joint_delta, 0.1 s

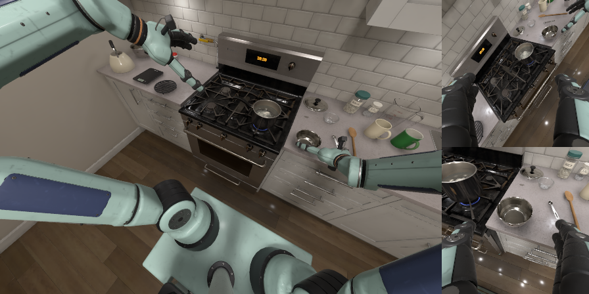R joints -43 22 -46 138 -16 -30 105, 607 -173 138, 75 21 -62, 27 -96 0, 152, tips 0 -92 177, 15 91 178, -15 91 178. L joints -18 -29 -23 110 -20 62 3, 450 380 453, 71 -31 -64, -65 -63 -42, 152, tips 0 92 177, 15 -91 178, -15 -91 178. Torso joints 541. Camera 33 36 706, 50 29 -82, 50 -87 0

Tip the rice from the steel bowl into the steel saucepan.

R469469475516503525475500t500500500i500500500m500499500 L500500501499500500501500
